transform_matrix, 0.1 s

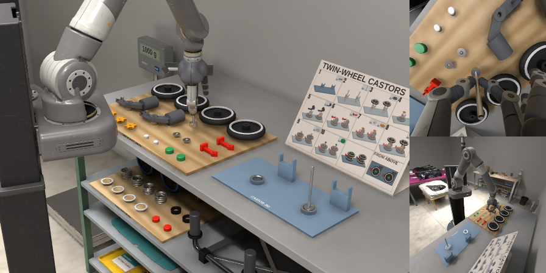R 485 274 105, 3 6 -100, 41 91 6, 3, tips 0 -16 175, 30 112 167, 0 10 178, -30 112 167. Base. Camera -78 -1481 907, 29 85 -44, 95 -32 0
matrix: -0.910 0.414 0.027 0.485 0.415 0.908 0.058 0.274 -0.001 0.064 -0.998 0.105; gripper: 0.003; thumb: 0.000 -0.016 0.175; index: 0.030 0.112 0.167; middle: 0.000 0.010 0.178; ring: -0.030 0.112 0.167
base: 0.000 0.000 0.000

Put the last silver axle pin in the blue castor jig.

matrix: -0.910 0.414 0.026 0.492 0.415 0.908 0.059 0.241 0.001 0.064 -0.998 0.128; gripper: 0.000; thumb: 0.000 -0.011 0.173; index: 0.030 0.104 0.172; middle: 0.000 0.000 0.173; ring: -0.030 0.104 0.172
